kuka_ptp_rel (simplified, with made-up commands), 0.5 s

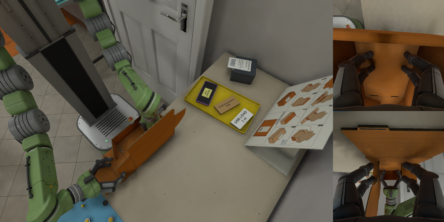R joints 21 30 19 41 105 -136 -141, 592 -187 838, 3 83 -56, -100 2 -2, 64, tips 18 -40 147, 18 40 147, -18 40 147, -18 -41 147. L joints -16 21 39 44 50 -132 -116, 585 42 818, -1 -2 -100, 100 -2 -1, 67, tips 19 41 147, 18 -41 147, -18 -40 147, -18 40 147. Torso joints 649. Base. Camera 872 -138 1578, -36 34 -87, 74 68 -4

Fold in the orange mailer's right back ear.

R: PTP_REL {A1 -4.80, A2 -13.14, A3 7.65, A4 10.87, A5 -0.18, A6 3.37, A7 5.67}
R: GRIP(64.1)
R: SET_ring({ring_x 0.0, ring_y 0.8, ring_z -1.0})
L: PTP_REL {A1 0.02, A2 0.06, A3 -0.06, A4 -0.03, A5 -0.01, A6 0.04, A7 -0.05}
L: GRIP(50.9)
L: SET_thumb({thumb_x -0.3, thumb_y -1.5, thumb_z 0.0})
L: SET_index({index_x 0.0, index_y 0.9, index_z -0.7})
